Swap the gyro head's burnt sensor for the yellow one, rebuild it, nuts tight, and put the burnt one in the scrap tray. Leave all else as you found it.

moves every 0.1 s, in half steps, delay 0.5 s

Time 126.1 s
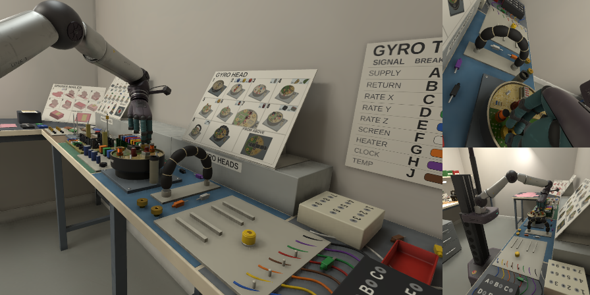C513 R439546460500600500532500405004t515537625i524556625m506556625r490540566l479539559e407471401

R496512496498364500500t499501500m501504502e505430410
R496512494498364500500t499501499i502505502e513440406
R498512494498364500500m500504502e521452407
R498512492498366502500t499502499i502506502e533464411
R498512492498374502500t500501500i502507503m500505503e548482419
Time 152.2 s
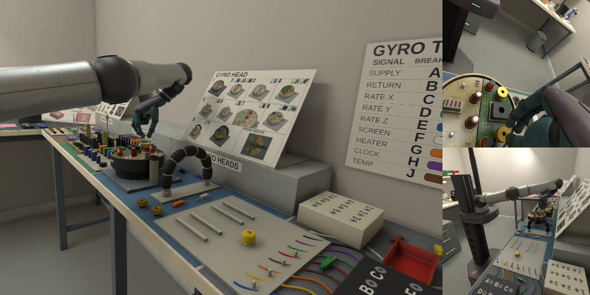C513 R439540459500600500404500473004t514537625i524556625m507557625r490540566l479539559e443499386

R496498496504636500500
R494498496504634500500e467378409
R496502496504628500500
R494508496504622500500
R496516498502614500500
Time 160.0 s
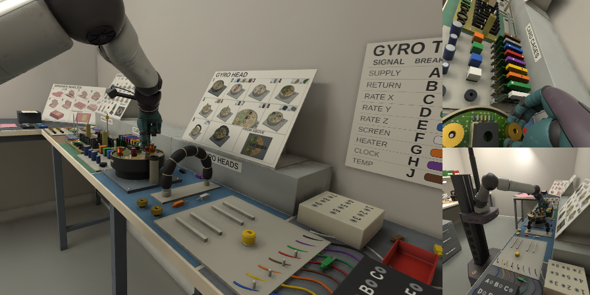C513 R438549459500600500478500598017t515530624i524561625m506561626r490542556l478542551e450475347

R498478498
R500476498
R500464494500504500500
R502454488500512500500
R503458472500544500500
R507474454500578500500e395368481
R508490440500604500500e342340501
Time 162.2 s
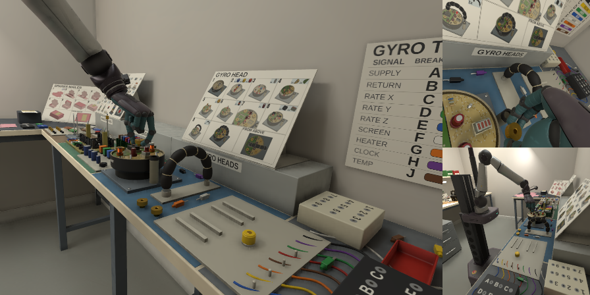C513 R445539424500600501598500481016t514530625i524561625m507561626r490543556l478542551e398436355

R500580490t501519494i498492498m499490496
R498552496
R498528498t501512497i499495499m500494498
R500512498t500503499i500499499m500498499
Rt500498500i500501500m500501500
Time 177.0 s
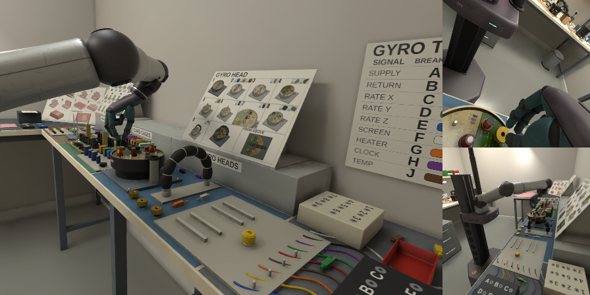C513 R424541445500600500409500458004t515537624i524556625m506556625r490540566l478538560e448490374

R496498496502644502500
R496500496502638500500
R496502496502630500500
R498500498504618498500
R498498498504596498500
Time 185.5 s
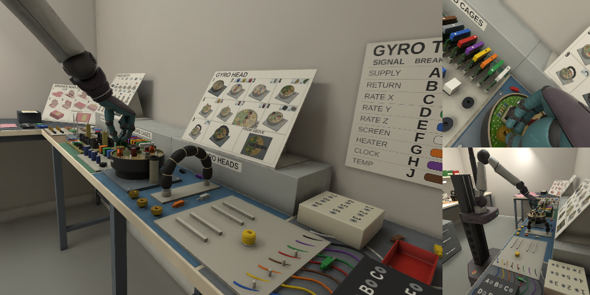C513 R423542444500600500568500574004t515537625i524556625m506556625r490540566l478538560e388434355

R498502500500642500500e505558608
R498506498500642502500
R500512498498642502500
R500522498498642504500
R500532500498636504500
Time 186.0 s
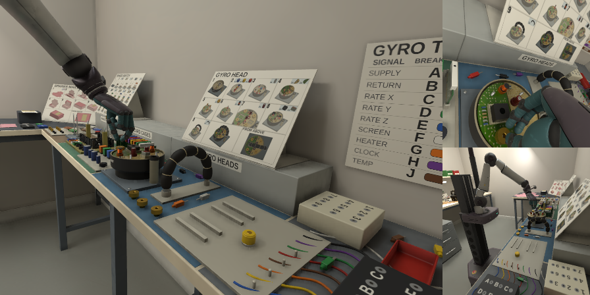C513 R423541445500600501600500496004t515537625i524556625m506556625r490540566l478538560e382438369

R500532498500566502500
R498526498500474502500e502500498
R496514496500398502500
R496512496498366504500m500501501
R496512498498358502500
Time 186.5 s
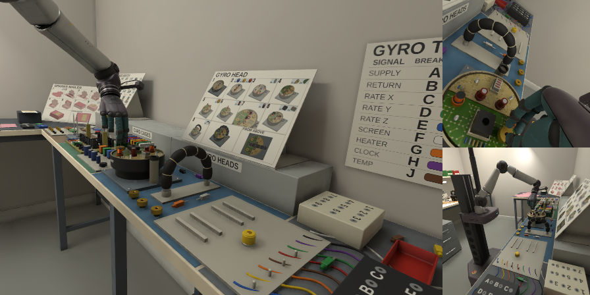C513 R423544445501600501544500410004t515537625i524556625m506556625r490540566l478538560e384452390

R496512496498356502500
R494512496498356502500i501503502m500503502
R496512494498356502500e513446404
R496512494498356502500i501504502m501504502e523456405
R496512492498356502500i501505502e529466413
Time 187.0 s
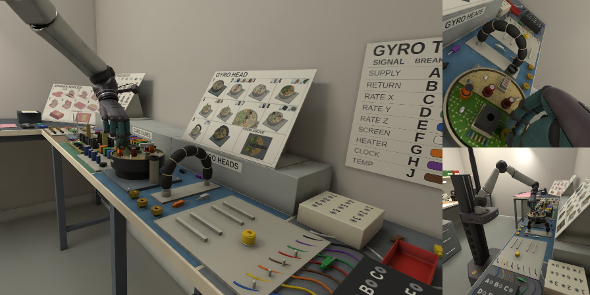C513 R423546445501600500572499431002t515537625i523555624m506555624r490540566l478538560e384451390

R496512492498374500500i501506502m501504502e528478433
R498514492500400500500i501506502e533488453
R498514492500420500500i501506502
R500516492498428502500m500504502
R500516492498430502500
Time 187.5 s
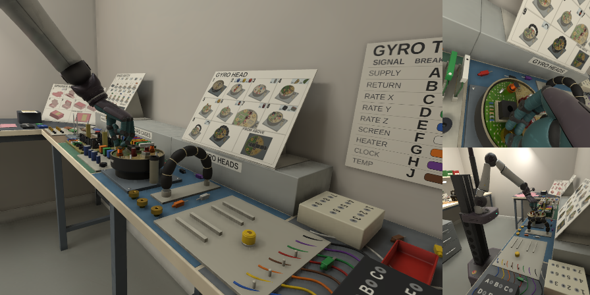C513 R423546445500600500595500530002t515537625i523553625m506555625r490540566l478538560e384438369

R502516494498432502500i502506501m500503501e599518463
R502518494498434502500e613528461
R502518494498436500500e623540456
R502518494496430502500e643558450
R502516492496414502500e676596441
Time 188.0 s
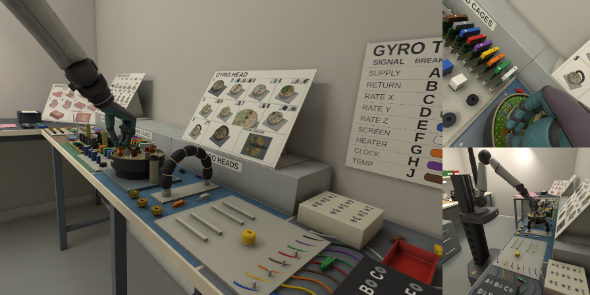C513 R423546444501600501553499585004t515537625i523555626m507557626r490540566l478538560e391435357

R502516494498396502500
R504514494498378502500i502507503
R506514494500366502500m500503502
R506514496498360502500
R506514496500356502500
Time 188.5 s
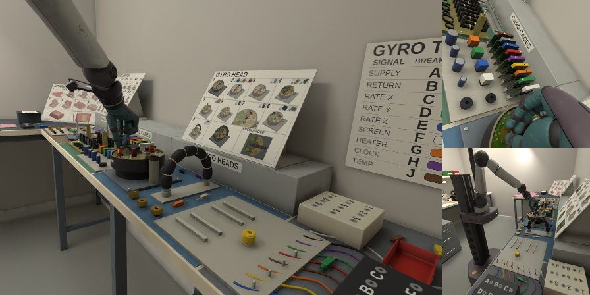C513 R423546445501600500506500600003t515537625i524555625m506556625r490540566l478538560e414441347

R504516498498356500500
R504516498498356500500
R502516500498356500500m500501501
R502514500498360500500e466552633
R502492500500394500500m500501501e467528597
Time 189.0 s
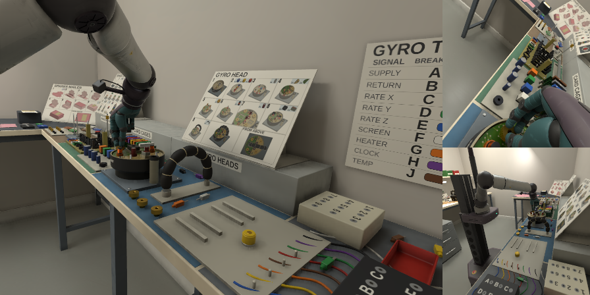C513 R423545444501600500424500565004t515537625i524556626m506557626r490540566l478538560e449473342

R502466498500442500500m500501501
R502458496500478500500
Ri499498499m500499499
Ri499495498m500498499
Ri499495498
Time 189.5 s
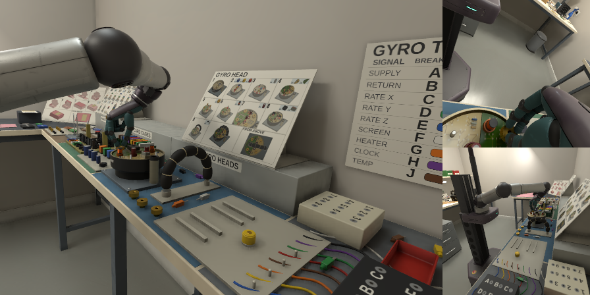C513 R423546445500600500406500465004t515537624i524556626m506557626r490540566l478538560e451490368

hold
R500498498500504500500
R500502498502538500500
R502506498502584500500
R502506494502622500500e537470385
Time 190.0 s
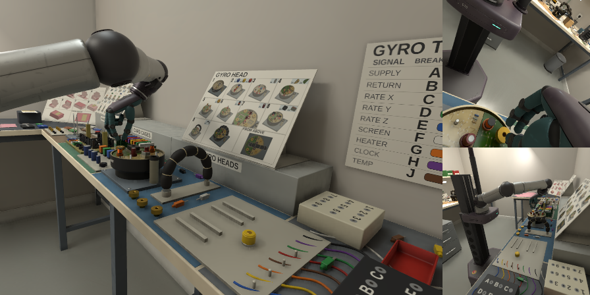C513 R424540445500600500413500450005t515537624i524558626m506557626r490540566l478538560e447490374

R502502494500638500500
R498500494502644502500
R498498496502644502500e484412372
R498498496502644502500
R496498496502642500500
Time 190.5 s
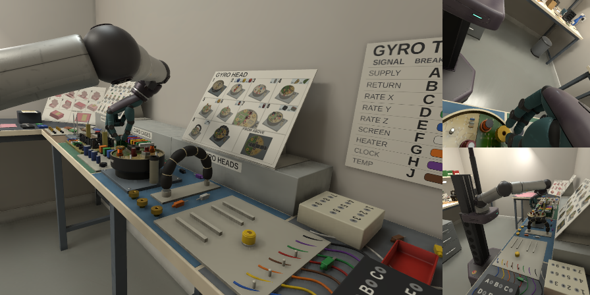C513 R424541445501600500403501477004t515537624i524556625m506556626r490540566l478538560e449489369

R496500496502636500500
R496502496504628500500
R498500498504614500500
R498498498504592498500
R500494500504574498500
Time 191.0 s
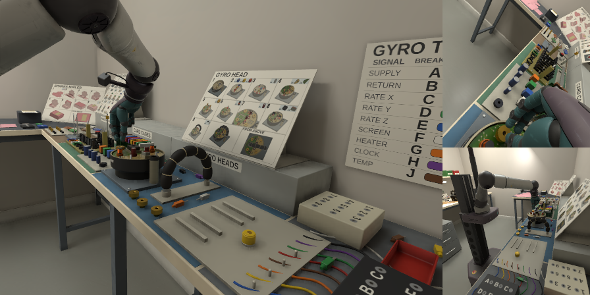C513 R424541444500600499433501574004t515537624i524556625m506556626r490540566l478538560e449473343

R500494498502564498500e371454544
R500494498502560498500
R498494498502560498500
R498494498502562498500
R498494498500564500500
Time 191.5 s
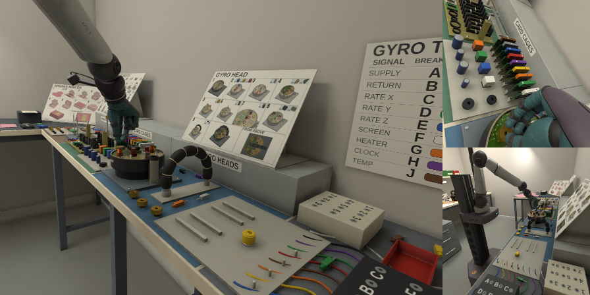C513 R423542444499600499512501599004t515537624i524556625m506556626r490540566l478538560e416441343

R500494498500564500500
R502496500500570498500
R500498500500592498500
R500498502500616498500
R500498502500634498500
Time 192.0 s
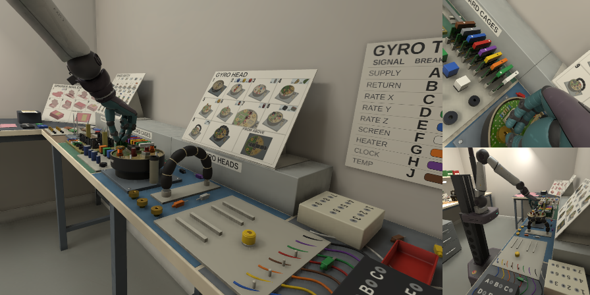C513 R423542444500600500555500584004t515537624i524556625m506556626r490540566l478538560e392434353

R500500502500640500500e495542600
R498500500500642500500
R498502498500642500500
R498508498498642502500
R498516498498642502500
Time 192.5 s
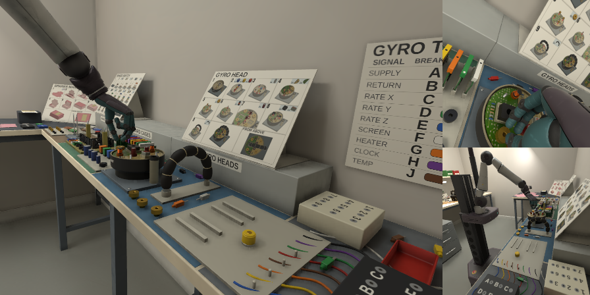C513 R423541445499600500595500531004t515537624i524556625m506556626r490540566l478538560e383436362

R500526498498642504500e541580591
R500532498498620502500e546570571
R500530498500538504500e523532529
R500522496500450502500e492486486
R496512496500386502500
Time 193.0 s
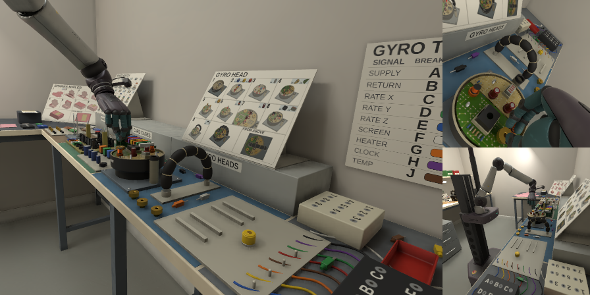C513 R423542445501600501573500432004t515537624i524556625m506556626r490540566l478538560e382446383

R496512498498362502500i500501501m500502501
R496512498498356502500
R496512496498356502500m500504501
R496512496498356502500
R496512494498356502500i501504502m501504502e517450403
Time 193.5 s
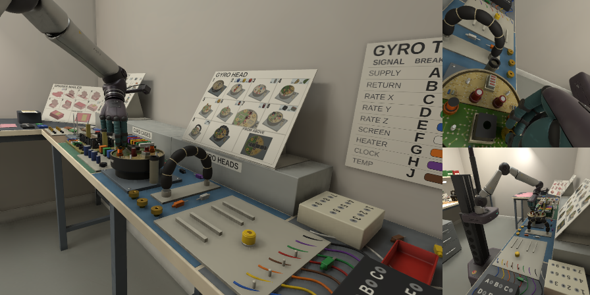C513 R423546445501600501544500410002t515537624i524555625m506554624r490540566l478538560e387456394

R496512494498356502500e525458405
R496512492498360500500i501506502e530470417
R498512492500382500500
R498514492500406500500t500502499i501507502
R500514492498422502500i502506502
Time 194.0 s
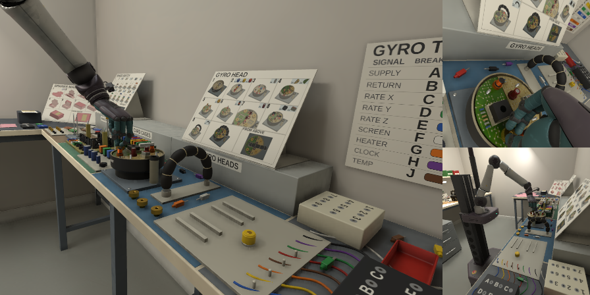C513 R423546445501600500600499494003t515536625i523553624m506556624r490540566l478538560e382442377

R500514492498428500500t500501500i502506502m500504502
R500516494498430500500i502506502
R502516494498434500500t500499500i502507501e603520463
R502516494498436502500e619532459
R502516494498436502500i502507502e625542456
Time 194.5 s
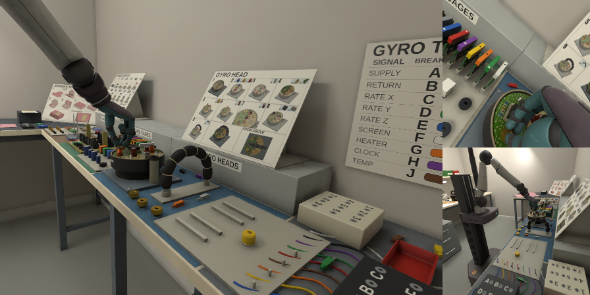C513 R423546445500600501568499574003t515537624i523555625m507556625r490540566l478538560e387435359

R500516494498424502500e653568448
R502516494498408502500m500504502
R502514494498390502500t500501500
R504514494498374502500i502508503
R506514496498364502500m500504502
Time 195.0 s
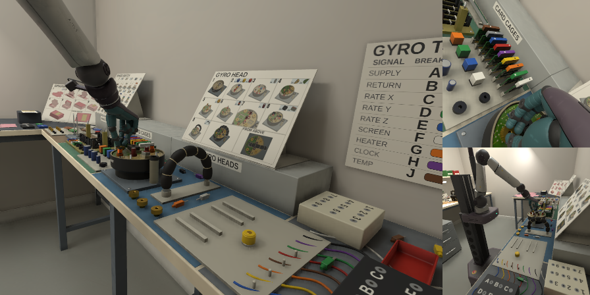C513 R423546445501600500524499597004t515537624i524556624m506556625r490540566l478538560e404437351

R506514498498358502500
R504514498500356502500
R504514498500356502500
R502514498500356500500m500502501
R502514500498356498500m500501501e476564639
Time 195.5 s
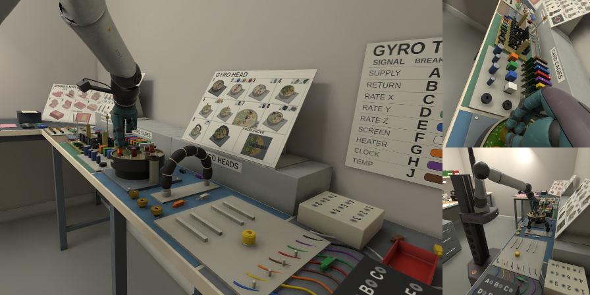C513 R423545444501600500451500587004t515537624i524556625m506557625r490540566l478538560e440459339

R502508500498366498500
R502484500498408500500
R502462498500454500500m500500501
R500460496m500499500
R500472496i499496499m500498499
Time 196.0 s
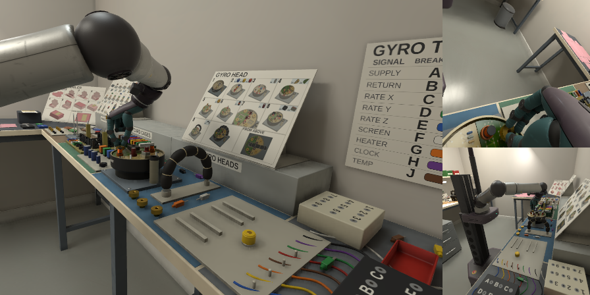C513 R423545445500600501400500499005t515538624i524557626m506558626r490540566l478538560e453487358

Ri498494498
Rm500499499
hold
R500500496500510500500
R500504496500552500500
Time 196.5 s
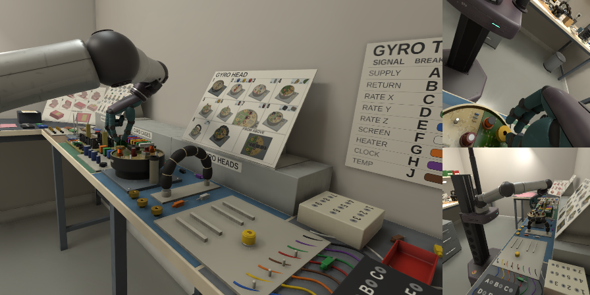C513 R424541445500600500413500451007t515538624i525563627m506558627r490540566l478538560e447490374

R502506494500596500500e533482413
R502506492500628500500
R500502492502640500500e524450363
R498498494502642500500e502430364
R498498496502644502500
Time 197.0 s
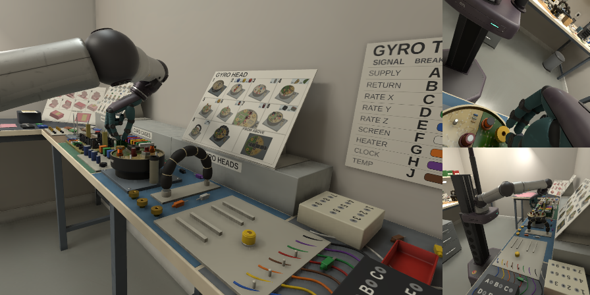C513 R424540445500600500412500453004t515538624i523557626m506556625r490540566l478538560e447489374

R496498496502644502500
R496498496504642500500
R496500496504634500500
R496500498502626498500
R498500498502606500500
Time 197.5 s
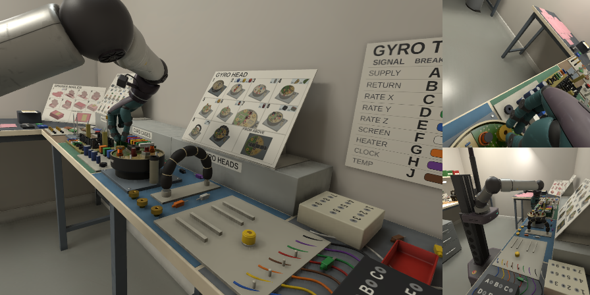C513 R424541444501600499411502545004t515538624i523557626m506556625r490540566l478538560e452481351

R498494500504586498500
R500494498504570498500
R500494498502562498500
R498494498502560498500
R498494500502560498500
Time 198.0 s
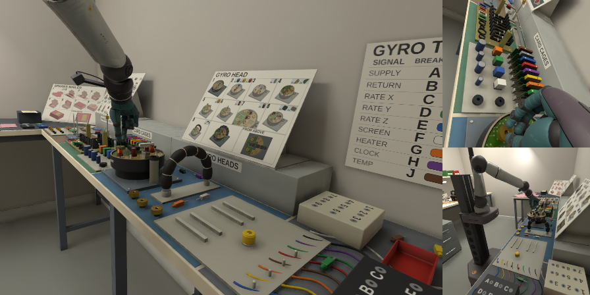C513 R423542444500600498490502600004t515538624i523557626m506556625r490540566l478538560e429450339

R498494500502562498500
R500494498500562498500e445494530
R502494498502564498500
R502496500500576498500
R500498500500600500500
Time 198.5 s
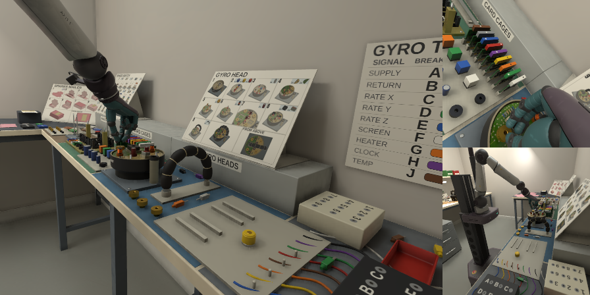C513 R423542444499600499541501591004t515538624i523557626m506556625r490540566l478538560e398436350

R498498502500624500500
R498500502500638498500
R498500500500642498500
R498500500498642500500
R498504498498642500500
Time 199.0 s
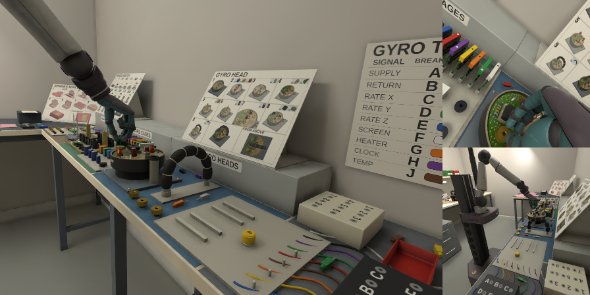C513 R423541444500600500580501560004t515538624i523557626m506556625r490540566l478538560e386434357

R498510498498642502500
R498520498500642502500e533578595
R500528498500642502500e546580585
R502532498498598502500
R500528498498510504500
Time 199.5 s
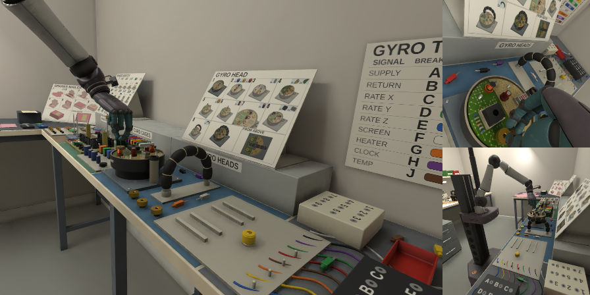C513 R423541445500600501593500462004t515538624i523557626m506556625r490540566l478538560e382441376

R496518496500426504500
R494514496500376504500
R494514498500360502500
R496512498498356502500i501501501
R496512496498354502500m500502501
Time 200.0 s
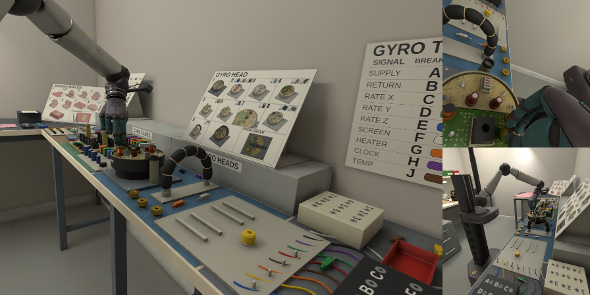C513 R423546445502600500525499403004t515538624i523557625m506556625r490540566l478538560e388456395

R496512496498354502500t501500500e507444404
R496514494498356502500e521452403
R496514494498356500500i501503501m501502501e527462409
R496514492498368500500i501504501
R496514492500390500500i502505501m501503501
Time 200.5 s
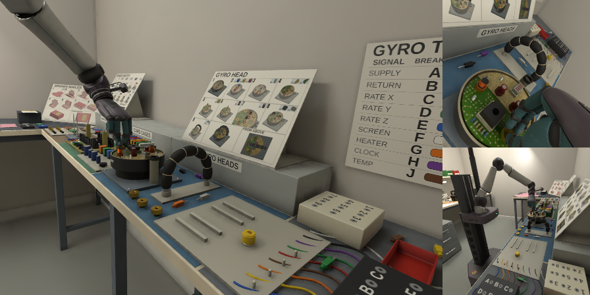C513 R423546445501600501591500459003t514537624i523555625m506555625r490540566l478538560e383446384

R498514492498412502500t500502500i501505502
R498514492498424502500t500502500i501505502
R500514492498428502500m500502502
R500516492498430502500e591514465
R502516492498434502500i501505501m499501501e609524461
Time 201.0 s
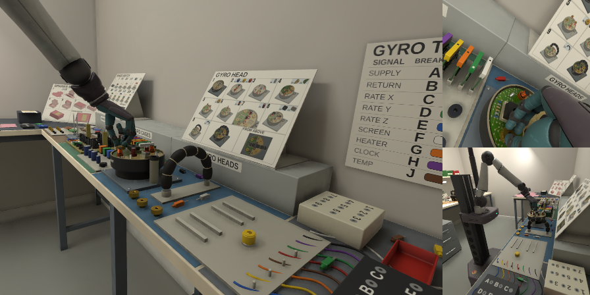C513 R423546445501600500582499557004t515536625i523554625m507556625r490540566l478538560e386436363

R500518494498434502500t500500499e623536456
R500518494498432502500t499500500e635550452
R500518492498418502500i502504502m500503502e668584443
R500516492498400502500t499500500e692624438
R502514492498382502500
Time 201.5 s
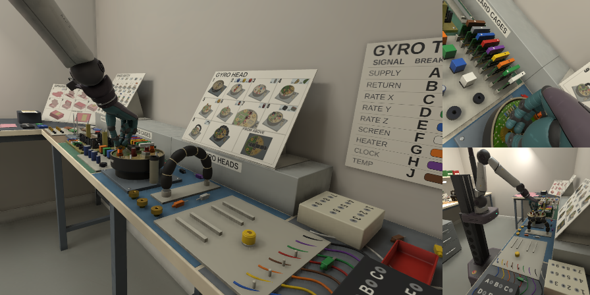C513 R423545444500600500539500592003t515538625i523556625m507556625r490540566l478538560e397436354

R504514494498368502500
R504514494498360502500m500503502
R506514496498358502500
R504514496498356502500
R504514496498356502500m501503502
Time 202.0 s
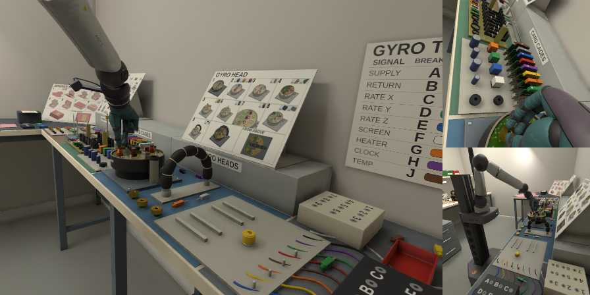C513 R423545445501600500480500598003t515538624i523556625m506556625r490540566l478538560e427448342

R504514498498356500500
R504514498498356500500e470558639
R502500498498382500500i501502500e465536611
R502474498498428500500
R502462496i500501500
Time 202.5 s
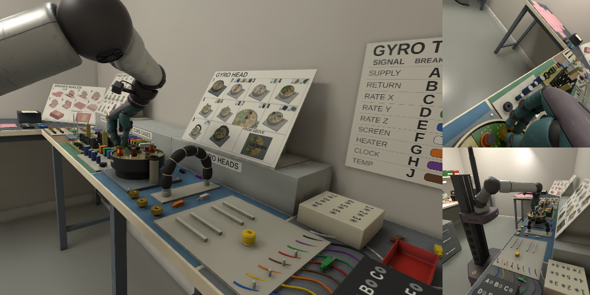C513 R423545445500600501406500533004t515538624i524558626m506556625r490540566l478538560e453481349

R500462496i499499500m500501500
Ri499497499m499498498
R500494498500498500500
hold
Rm500499500
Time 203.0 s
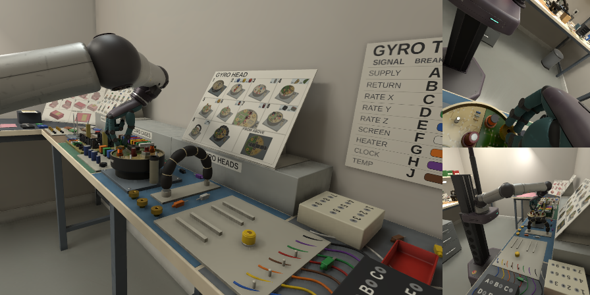C513 R424544445500600500412500452006t515538624i525559626m507558627r490540566l478538560e448492373

R500500496500514500500t500487500i500512500m500512500
R500500496500540500500t500486500i500513500m500513500
R500500496500572500500
R498500496500600500500e531478409
R498500496502608500500
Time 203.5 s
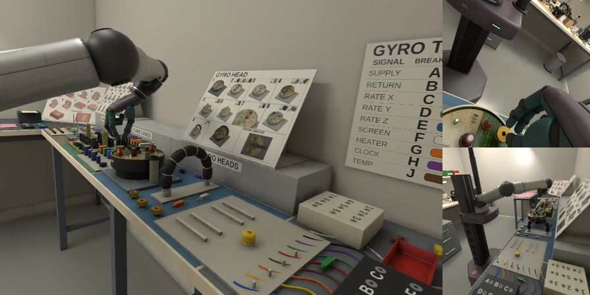C513 R424540445500600500413500450004t515537624i524557625m506557625r490540566l478538560e447489374

R498500496502600500500
R498498496502574500500
R498498498502542502500
R498498500502518502500
R500500500
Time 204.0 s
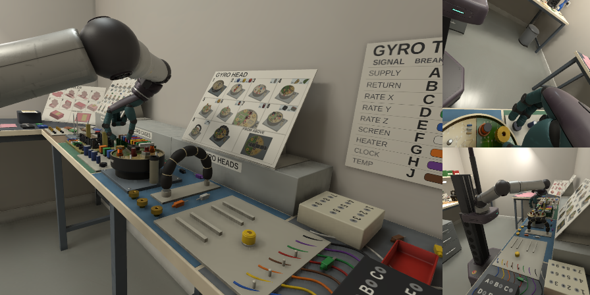C513 R423541445501600499400501492030t515524624i524569625m506570625r490540566l478538560e450487365

hold
hold
R498516496
R496530496
R496538496
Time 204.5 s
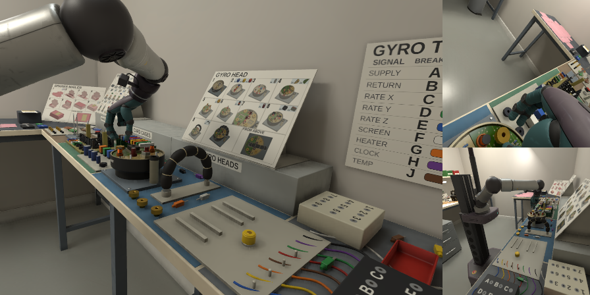C513 R423540445500600500406500533031t515523624i524569625m506570625r490540566l478538560e452481351

R498532498
R498526498
R498522498
R498514498
hold
hold
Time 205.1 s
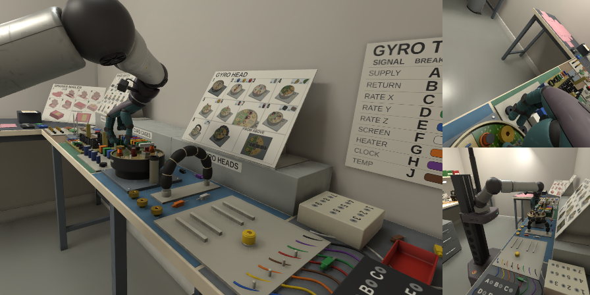C513 R423545444500600500406500534031t515523624i524569625m506570625r490540566l478538560e453482351

R500500498t500505500i500496500m500495500
hold
Rt500505500i500496500m500495500
Rt500504500i500496500m500495500
Rt500504500i500496500m500495500
